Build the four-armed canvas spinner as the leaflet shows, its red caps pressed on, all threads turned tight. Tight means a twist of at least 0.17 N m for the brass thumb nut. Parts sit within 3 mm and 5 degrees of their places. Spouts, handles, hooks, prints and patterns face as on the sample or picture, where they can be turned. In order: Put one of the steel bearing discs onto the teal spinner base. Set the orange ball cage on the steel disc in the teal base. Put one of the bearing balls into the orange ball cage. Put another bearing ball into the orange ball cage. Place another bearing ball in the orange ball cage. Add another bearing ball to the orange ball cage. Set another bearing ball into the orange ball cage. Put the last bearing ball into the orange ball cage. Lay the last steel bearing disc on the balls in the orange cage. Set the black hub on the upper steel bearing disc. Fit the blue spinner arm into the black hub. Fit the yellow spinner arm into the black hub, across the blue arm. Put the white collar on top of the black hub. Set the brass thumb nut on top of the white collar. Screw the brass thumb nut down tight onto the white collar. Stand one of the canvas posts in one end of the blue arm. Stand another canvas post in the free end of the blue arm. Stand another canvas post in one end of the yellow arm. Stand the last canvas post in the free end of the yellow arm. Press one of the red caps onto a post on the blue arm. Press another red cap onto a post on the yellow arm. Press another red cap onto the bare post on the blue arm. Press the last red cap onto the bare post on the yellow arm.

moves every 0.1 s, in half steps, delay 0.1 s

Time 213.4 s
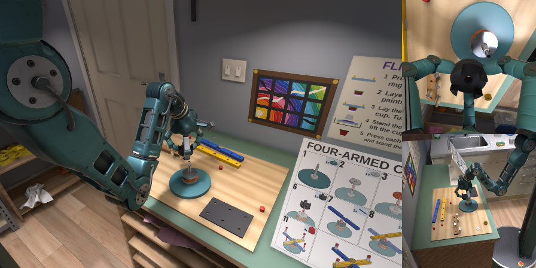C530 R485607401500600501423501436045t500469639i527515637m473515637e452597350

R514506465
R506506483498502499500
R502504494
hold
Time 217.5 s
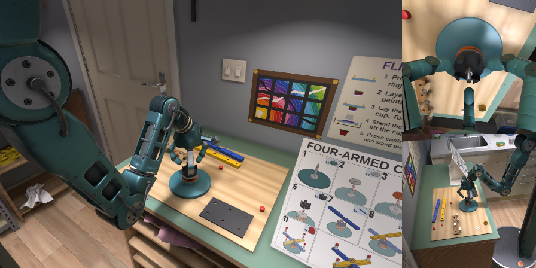C530 R488614394500600501422501438058t500463643i532519642m468519643e450600340

hold
hold
R503486505t500504495i495497494m505497494
R504472514500498500500t500505494
R508468532500496500500i496497495
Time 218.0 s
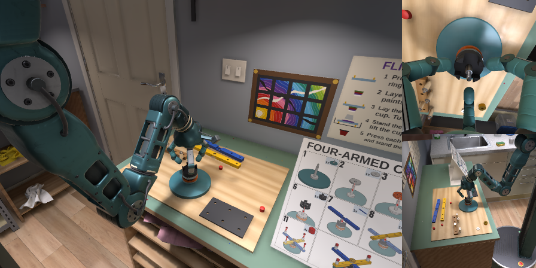C530 R488612394500600501422500438055t500464641i531518641m469518641e451600341

R515474551m502499499
R520492574500494500500t500501499m501499499
R525512590500492500500t500502499
R527526597500492500500t500501502i495497499m505497498
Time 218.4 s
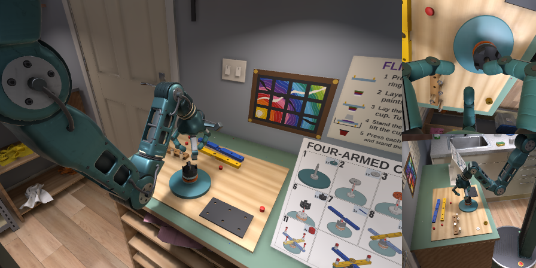C530 R491608405500600500424500435046t500468637i527516636m473515637e455596351

R528530600500494500500t500499501i499500500m500500501
R528532600503494499500t500501499i497498499m503498499
R528532600503492499500t500501499i502501501m498501501
R528534600503492499500m498501500
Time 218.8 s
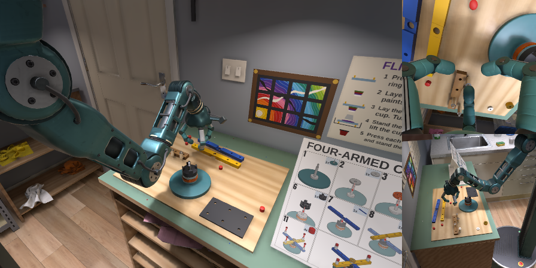C530 R495613424499600499427499432042t500469637i525514636m475514636e459589363

R526534599503494499500
R524536592503494499500
R523538582503494499500
R518532561503496499500
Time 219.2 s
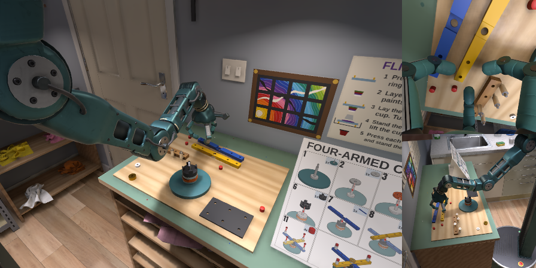C530 R501621447500600499431499427044t500470637i526515637m474515636e463577376

R512524540
R506514521503498499500
hold
hold
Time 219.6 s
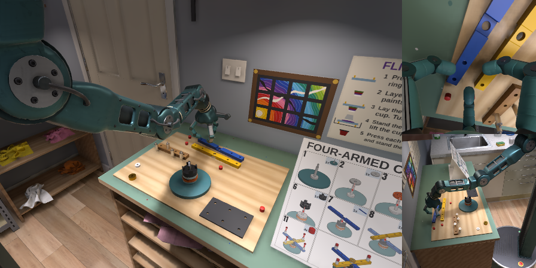C530 R504626457500600499433499426044t500470637i526515637m474515636e466567384

hold
R499510502
R499520502
R499528502
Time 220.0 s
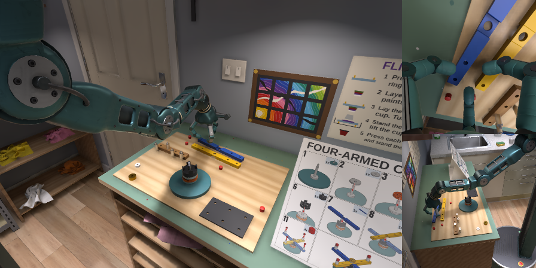C530 R504627457500600500433500426044t500470637i526515637m474515636e466567384

R500534500500502500500
R500530500
R500520500
R502510501
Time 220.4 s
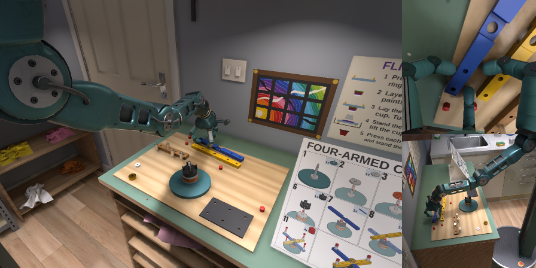C530 R504633457500600500432500426044t500470637i526515637m474515636e466565385

hold
R500500500
hold
Rt500504500i497499500m502499500
Rt500506500i496497500m504498500
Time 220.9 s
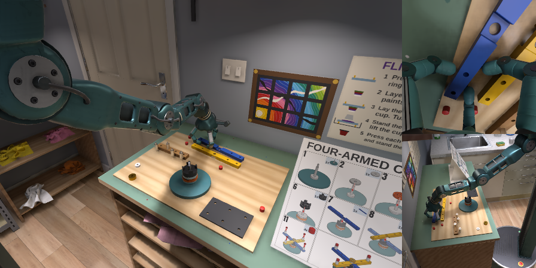C530 R504635458500600500432500426044t500470637i526515637m474515636e466564385

Ri495497500m504498500
Rt500504500i495497500m504498500
Rt500503500i495497500m504498500
Rt500498500i500500499m504497500
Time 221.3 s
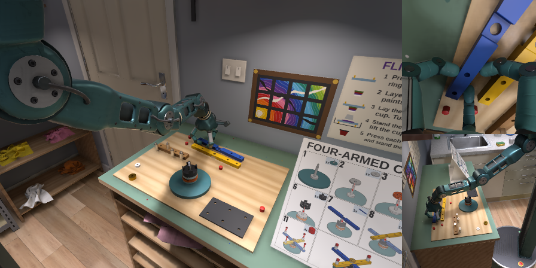C530 R504635458500600500432500426034t500475637i521512637m477513636e466565385

Rm505497500
Ri501501499
Rm505497499
Rt500503498i498499499m502499498
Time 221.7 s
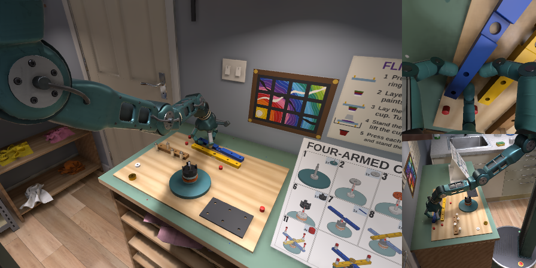C530 R504635458500600500432500426032t500473637i521512636m481511637e466565385

Rt500507497i493496497m506497496
Rt500510495i489494494m509495493
Rt500510495i490494494m511494493
Ri492495495
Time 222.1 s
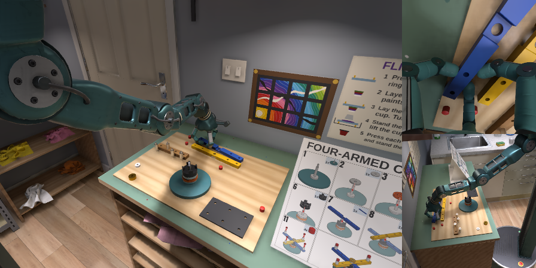C530 R504635458500600500432500426026t500475636i518510635m484509636e466565385

Ri494496496m508495494
Ri496497497
Ri496497497m507495495
Ri496497497m507495495
R500492500i496497497m506494495e501494498
R500478500i496496497m506494495e501480498
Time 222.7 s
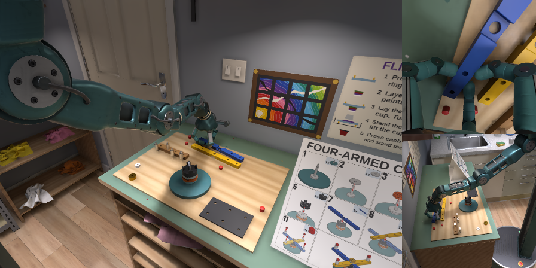C530 R504635458500600500432500426024t500474637i515509634m486508635e466565385

R500464500t500511494i496496497m506494495e501468498
R501452498i496496497m506494495e499466496
R501452498i497496497m506494495e499464496
R500458500i497496497m506493495e501462498
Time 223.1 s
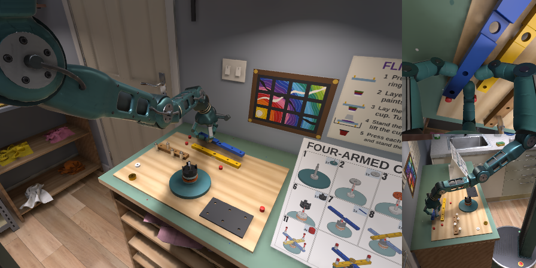C530 R504626458500600500433500426024t500474637i515509634m486508635e466559385

R500462500i497496497m505493495e500462500
R500464500i497495497m505493495e500462500
R500462500i497495497m505493495e500462500
R500462500t500511493i497495497m505492495e500462500
